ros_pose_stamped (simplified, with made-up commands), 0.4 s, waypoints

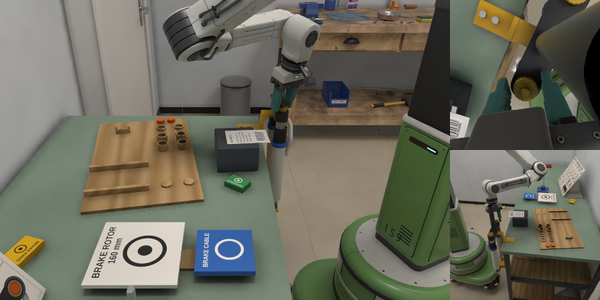R 241 -310 110, 4 -23 -97, -98 -19 0, 41. Base. Camera 840 590 558, -36 -79 -49, -91 42 0
pose: {position: {x: 0.2414, y: -0.3095, z: 0.1100}, orientation: {x: 0.766, y: -0.631, z: 0.091, w: 0.076}}
gripper: {position: 0.0411}
base: {forward: 0.0000, left: 0.0000, turn_left: 0.000}

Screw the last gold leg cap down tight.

pose: {position: {x: 0.2429, y: -0.3085, z: 0.1096}, orientation: {x: 0.872, y: -0.475, z: 0.108, w: 0.055}}
gripper: {position: 0.0201}
base: {forward: 0.0001, left: 0.0000, turn_left: 0.000}
